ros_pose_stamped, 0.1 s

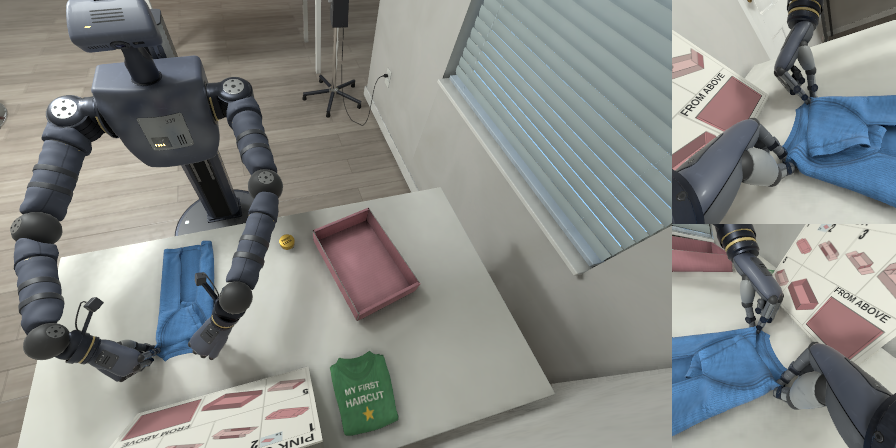R 699 -112 796, -22 30 -93, 75 66 3, 0, tips 15 38 126, 16 53 126, 6 45 63, -10 42 56, -22 42 51. L 711 28 798, -12 -12 -99, -61 79 -2, 0, tips 15 -39 125, 16 -53 126, 7 -45 62, -10 -43 56, -22 -42 51. Base. Camera 955 269 1677, -50 18 -85, 27 96 5
right_pose: {position: {x: 0.6993, y: -0.1125, z: 0.7964}, orientation: {x: -0.404, y: -0.895, z: -0.093, w: 0.165}}
right_gripper: {position: 0.0000}
right_thumb: {thumb_x: 0.0150, thumb_y: 0.0384, thumb_z: 0.1255}
right_index: {index_x: 0.0163, index_y: 0.0533, index_z: 0.1261}
right_middle: {middle_x: 0.0064, middle_y: 0.0449, middle_z: 0.0628}
right_ring: {ring_x: -0.0100, ring_y: 0.0424, ring_z: 0.0561}
right_little: {little_x: -0.0218, little_y: 0.0419, little_z: 0.0510}
left_pose: {position: {x: 0.7113, y: 0.0285, z: 0.7979}, orientation: {x: 0.318, y: -0.944, z: 0.036, w: 0.077}}
left_gripper: {position: 0.0000}
left_thumb: {thumb_x: 0.0147, thumb_y: -0.0388, thumb_z: 0.1250}
left_index: {index_x: 0.0164, index_y: -0.0526, index_z: 0.1259}
left_middle: {middle_x: 0.0065, middle_y: -0.0451, middle_z: 0.0625}
left_ring: {ring_x: -0.0102, ring_y: -0.0428, ring_z: 0.0558}
left_little: {little_x: -0.0217, little_y: -0.0415, little_z: 0.0506}
base: {forward: 0.0000, left: 0.0000, turn_left: 0.000}

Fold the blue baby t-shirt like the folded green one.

right_pose: {position: {x: 0.6895, y: -0.1119, z: 0.7961}, orientation: {x: -0.404, y: -0.895, z: -0.092, w: 0.165}}
right_thumb: {thumb_x: 0.0159, thumb_y: 0.0506, thumb_z: 0.1218}
right_index: {index_x: 0.0182, index_y: 0.0409, index_z: 0.1223}
right_middle: {middle_x: 0.0065, middle_y: 0.0449, middle_z: 0.0631}
right_ring: {ring_x: -0.0105, ring_y: 0.0420, ring_z: 0.0567}
right_little: {little_x: -0.0214, little_y: 0.0418, little_z: 0.0512}
left_pose: {position: {x: 0.7008, y: 0.0297, z: 0.7987}, orientation: {x: 0.318, y: -0.944, z: 0.036, w: 0.077}}
left_thumb: {thumb_x: 0.0176, thumb_y: -0.0607, thumb_z: 0.1162}
left_index: {index_x: 0.0203, index_y: -0.0323, index_z: 0.1171}
left_middle: {middle_x: 0.0066, middle_y: -0.0452, middle_z: 0.0624}
left_ring: {ring_x: -0.0106, ring_y: -0.0429, ring_z: 0.0558}
left_little: {little_x: -0.0214, little_y: -0.0415, little_z: 0.0505}
